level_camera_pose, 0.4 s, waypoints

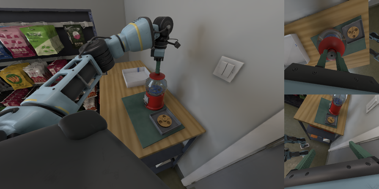R 288 155 -36, -15 78 61, 66 -38 65, 110. L 91 246 519, 0 100 -1, -20 -1 -98, 28. Base. Head 39 40. Camera 1370, 0 64 77, 100 0 0
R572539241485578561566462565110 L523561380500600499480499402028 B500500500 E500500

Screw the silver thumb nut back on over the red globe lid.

L523561380500600500410500456020 E499500
